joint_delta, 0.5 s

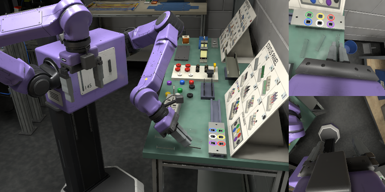R joints 170 48 43 106 1 -124 83, 391 -251 281, 0 0 -100, 0 -100 0, 94. L joints 120 -2 55 90 -75 -87 -37, 571 -1 36, 63 30 -72, 43 -90 0, 10. Torso joints 656. Camera 1029 -677 672, -60 63 -49, 74 67 -4

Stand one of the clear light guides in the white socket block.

R500500500499501499500500 L574715611570798413325490
